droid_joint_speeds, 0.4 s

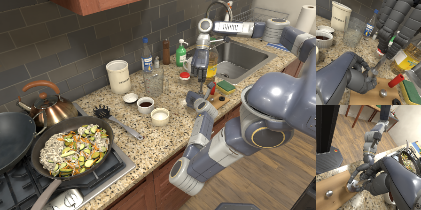R joints 27 87 -87 61 122 -91 -90, 503 -96 178, 0 -1 -100, -56 83 -1, 4, tips 14 34 124, 23 53 125, 6 53 125, -10 40 65, -21 39 59. L joints 36 33 -95 94 -13 -34 122, 504 -93 79, 23 -84 -49, -97 -26 -1, 16, tips 18 -25 124, 16 -68 125, 6 -44 66, -10 -42 59, -21 -41 53. Torso joints 696. Base. Camera -38 622 759, 60 -48 -64, -66 -75 -4

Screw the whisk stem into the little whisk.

[0.64, 0.14, -0.23, 1.05, -0.41, 1.36, 2.00, 1.00, 0.004, 0.008, -0.003, 0.000, -0.005, -0.003, 0.000, -0.007, -0.003, 0.000, 0.000, -0.006, 0.003, 0.003, -0.007, 0.01, 0.00, 0.00, -0.01, 0.00, 0.01, 0.00, 0.86, -0.003, 0.020, 0.004, -0.002, -0.019, 0.005, 0.000, -0.001, 0.004, 0.001, 0.002, 0.004, -0.002, 0.001, 0.001, 0.003, 0.000, 0.000, 0.000]
